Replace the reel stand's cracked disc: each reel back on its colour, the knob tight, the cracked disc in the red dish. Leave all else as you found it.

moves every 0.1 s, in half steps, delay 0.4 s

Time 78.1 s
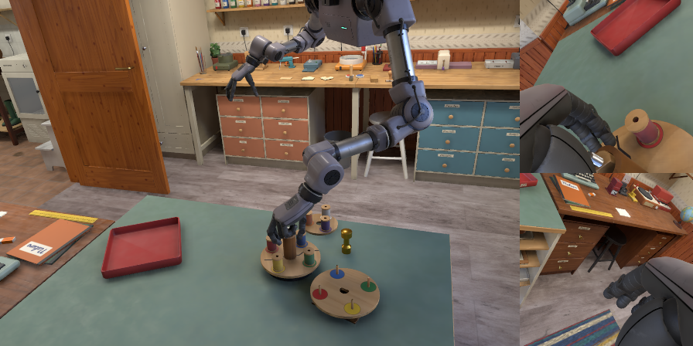C527 R470620683500600500405500470096t515488623i526605624m505606625r484606622l460602603e555573745 L505665481500600500599500515037t515479624i523427626m505427625r489460566l473463559e597600524

Lt501484496i500506498m500506497r500500497
L500488500t501483496i499507498l500500497
L500468500i499509498m500507498r500500497
L500446500m500508498r500500497l500500498
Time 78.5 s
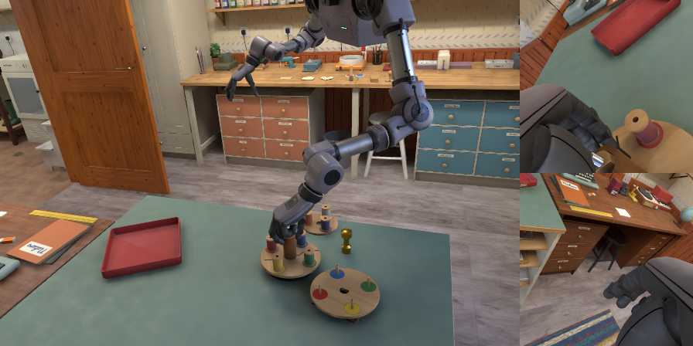C527 R470620683500600500405500470096t515488623i526605624m505606625r484606622l460602603e555573745 L505665481500600500599500515031t515477624i522431626m505431625r489460566l473463559e598600524

L499428499t502485496l500500498
L499418499r500500497l500500498
L500418500
L496416504r500499497l500499498
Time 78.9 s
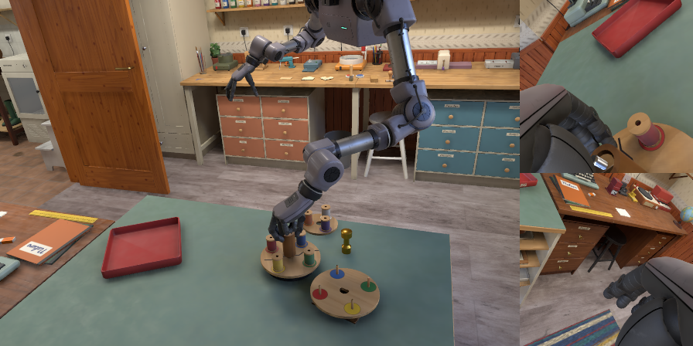C527 R470620683500600500405500470096t515488623i526605624m505606625r484606622l460602603e555573745 L505660481500600500599500515028t515474624i522431625m505432625r489460562l473463556e600598522

L492414512
L479440532
L462490557r500499498l500499498
L451530574
